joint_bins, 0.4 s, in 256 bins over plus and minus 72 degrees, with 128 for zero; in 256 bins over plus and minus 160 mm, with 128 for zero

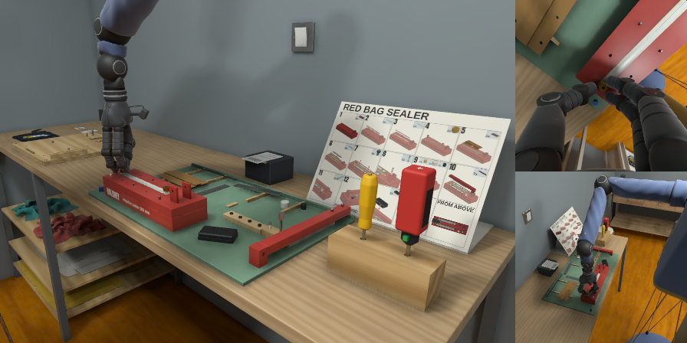R joints 89 -1 -121 105 -60 -9 -36, 537 159 99, 0 -1 -100, -64 -77 1, 14, tips 0 -19 177, 15 18 178, -15 18 178. Torso joints 899. Camera 261 -917 406, 54 79 -30, 82 -57 0

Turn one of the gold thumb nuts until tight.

136 123 118 129 140 132 56 23 128 128 128 128 128 128 128 128 128 128
